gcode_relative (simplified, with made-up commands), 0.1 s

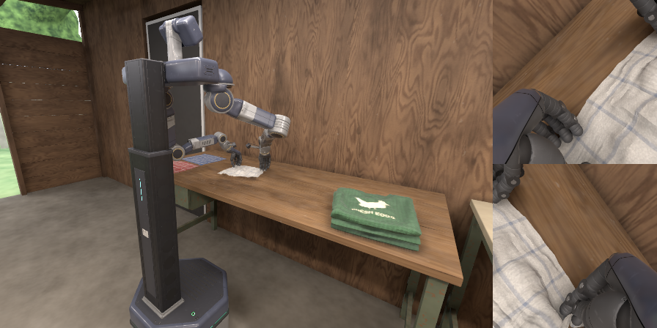R 598 -96 815, 2 1 -100, 85 53 2, 0, tips 14 59 120, 22 50 126, 4 47 125, -13 47 121, -28 49 109. L 555 88 816, 6 -1 -100, -99 14 -6, 31, tips 15 -25 124, 21 -71 125, 4 -71 125, -13 -72 122, -27 -73 109. Base. Camera -634 -905 1243, 77 58 -26, 61 -79 2

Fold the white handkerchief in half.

T2 G91 G1 X-0.3 Y0.0 Z0.0 A0.0 B0.0 C0.0 S27.7
T2 M100 (thumb) 0.5 -5.7 -1.2
T2 M100 (index) 0.0 2.3 -0.7
T2 M100 (ring) 0.0 1.4 0.0
T2 M100 (little) 0.0 1.9 0.0
